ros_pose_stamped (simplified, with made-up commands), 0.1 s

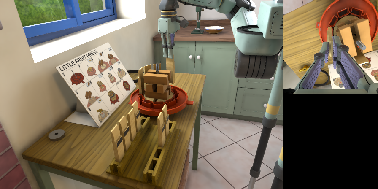R 537 -113 1011, -1 0 -100, 37 93 0, 7. Base. Camera 329 721 1259, 35 -82 -46, -93 -36 -7
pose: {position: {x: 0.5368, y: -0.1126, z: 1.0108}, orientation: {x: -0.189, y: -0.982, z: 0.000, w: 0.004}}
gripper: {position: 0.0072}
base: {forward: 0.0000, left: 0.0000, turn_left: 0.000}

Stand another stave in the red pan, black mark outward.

pose: {position: {x: 0.5493, y: -0.1162, z: 0.9938}, orientation: {x: -0.159, y: -0.987, z: -0.001, w: -0.001}}
gripper: {position: 0.0004}
